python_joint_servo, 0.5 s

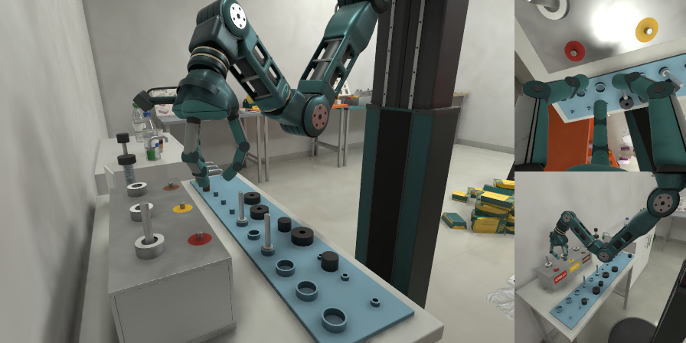R joints -16 33 104 18 -101 160, 535 159 224, 1 -1 -100, -71 -70 0, 35, tips 0 -25 152, 22 13 152, -22 13 152. Torso joints 698. Base. Camera 661 612 376, -40 -86 -31, -90 43 -4
arm.servo_j([-0.271, 0.577, 1.821, 0.310, -1.754, 2.791])
arm.gripper.move(0.035)
arm.move_thumb(0.000, -0.025, 0.152)
arm.move_index(0.022, 0.013, 0.152)
arm.move_middle(-0.022, 0.013, 0.152)
torso.move(0.698)
base.move(0.000, 0.000, 0.000)

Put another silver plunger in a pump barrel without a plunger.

arm.servo_j([-0.264, 0.237, 2.136, 0.277, -1.725, 2.834])
arm.move_index(0.022, 0.012, 0.152)
arm.move_middle(-0.022, 0.012, 0.152)
